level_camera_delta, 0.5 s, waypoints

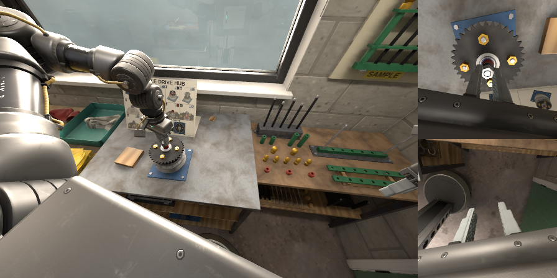R 478 353 136, 0 100 0, 98 0 18, 39. L -185 439 371, 0 100 0, -87 0 50, 18. Base. Head 22 49. Camera 604, 0 75 66, 100 0 0

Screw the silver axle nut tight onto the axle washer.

R500500500 L499500500500640500482 B500500500
